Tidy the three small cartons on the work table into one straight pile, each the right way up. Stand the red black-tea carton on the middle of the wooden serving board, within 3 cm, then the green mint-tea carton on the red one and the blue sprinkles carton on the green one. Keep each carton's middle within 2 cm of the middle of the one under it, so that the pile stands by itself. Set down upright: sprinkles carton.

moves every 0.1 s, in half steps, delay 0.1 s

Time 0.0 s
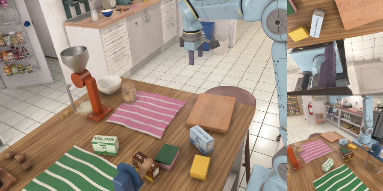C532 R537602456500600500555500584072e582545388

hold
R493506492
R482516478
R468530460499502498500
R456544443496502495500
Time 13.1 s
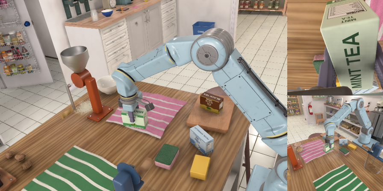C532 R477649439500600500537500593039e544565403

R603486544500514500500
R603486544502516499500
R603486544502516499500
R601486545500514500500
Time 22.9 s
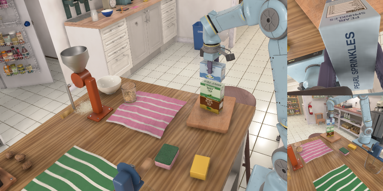C532 R559623473500600499568501574039e584547399

R501528504
R499516498
hold
R500500500
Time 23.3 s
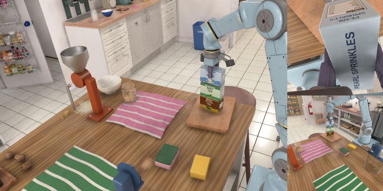C532 R560629475500600500568500574039e584549402

hold
hold
R497506499
R497512497
hold
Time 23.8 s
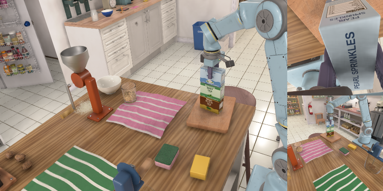C532 R559630474500600500568500574039e583549402

hold
R502502499
hold
R500502500500500500515
hold
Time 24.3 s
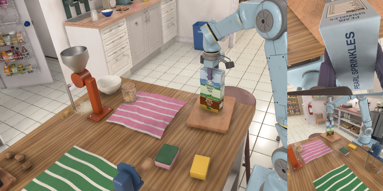C532 R559631474500600500567500574040e583549402

hold
hold
R500496500
R499480498
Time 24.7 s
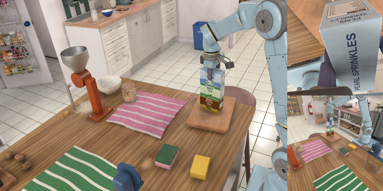C532 R559631474500600500567500574054e583549402

R496458495500500500518
R494432487
R495414478
R505418465
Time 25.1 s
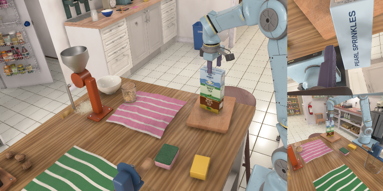C532 R558620472500600500567500574071e584547399

R513434458
R515456461
R512474471
R506488485
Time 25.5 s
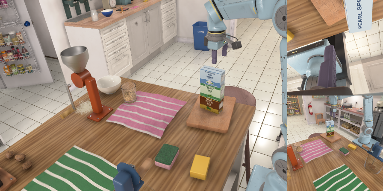C532 R561607464500600500568500574072e588544389

hold
hold
hold
hold
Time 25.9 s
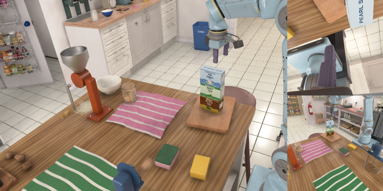C532 R561606463500600500567500574072e589543387

hold
hold
hold
hold
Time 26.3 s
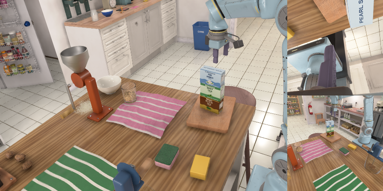C532 R561606463500600500567500574072e589543387

hold
hold
hold
hold
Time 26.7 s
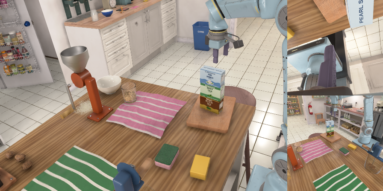C532 R561606463500600500567500574072e589543387

done
